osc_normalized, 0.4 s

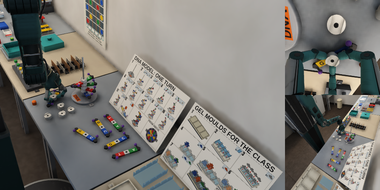R 220 294 8, 1 1 -100, -95 31 0, 32, tips 0 -25 136, 21 12 136, -20 12 136. Base. Camera -137 -939 1016, 49 63 -61, 83 -56 8

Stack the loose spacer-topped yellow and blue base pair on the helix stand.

[0.000, 0.000, 0.000, 0.000, 0.000, 0.000, 0.37, 0.000, -0.029, 0.000, 0.036, 0.022, -0.001, -0.037, 0.022, 0.000, 0.000, 0.000, 0.000]
